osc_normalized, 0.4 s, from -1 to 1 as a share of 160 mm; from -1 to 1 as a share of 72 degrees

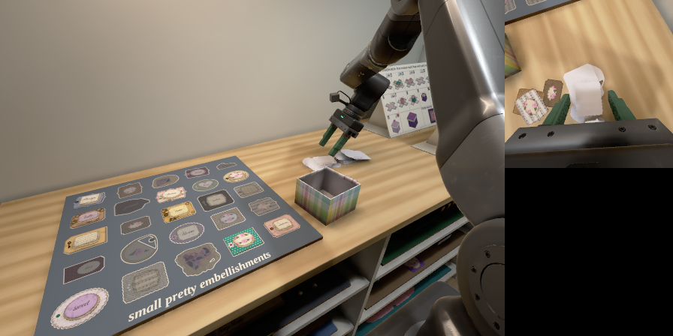R 619 -301 60, 20 45 -87, 95 -31 5, 65. Base. Camera 85 276 403, 77 -41 -49, -48 -88 -1

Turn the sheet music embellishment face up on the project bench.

[-0.005, -0.028, -0.043, 0.004, -0.003, -0.005, -0.18, 0.000, 0.000, 0.000]
